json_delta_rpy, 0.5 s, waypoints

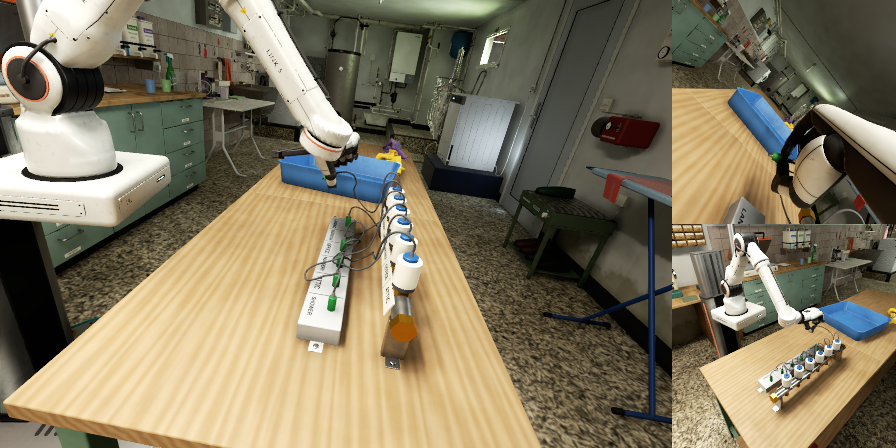R 628 168 159, 25 48 -84, 3 87 50, 0, tips 25 50 154, 26 79 156, 10 64 89, -14 61 79, -31 59 72. Base. Camera 538 -714 421, 12 90 -42, 99 -7 12

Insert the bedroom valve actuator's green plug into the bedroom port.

{"arm": {"position": {"x": 25.7, "y": -55.8, "z": 12.8}, "rotation": {"roll": 3.4, "pitch": -28.0, "yaw": -20.6}, "thumb": {"thumb_x": 2.7, "thumb_y": 18.1, "thumb_z": -9.2}, "index": {"index_x": 3.0, "index_y": -16.4, "index_z": -8.9}, "middle": {"middle_x": 0.0, "middle_y": 0.0, "middle_z": -0.1}, "ring": {"ring_x": -0.1, "ring_y": 0.6, "ring_z": -0.6}, "little": {"little_x": 1.0, "little_y": -0.5, "little_z": 0.5}}, "base": {"forward": 0.1, "left": 0.0, "turn_left": 0.0}}
